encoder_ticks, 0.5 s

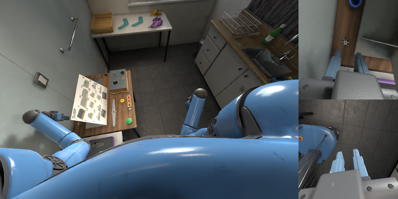R joints 35 -5 112 0 -107 -52, 340 -401 177, 0 0 -100, 28 -96 0, 22. L joints 47 19 86 11 -95 -48, 456 557 208, 26 -1 -97, -5 -100 -1, 31. Torso joints 845. Base. Camera 93 -14 952, 45 -10 -89, -22 -98 0
2451,1990,3320,2048,833,1460,22,2583,2262,3028,2174,969,1502,31,845,0,0,2048

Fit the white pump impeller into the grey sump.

2450,1990,3320,2048,833,1460,22,2571,2284,2840,2169,1129,1482,31,845,0,0,2048
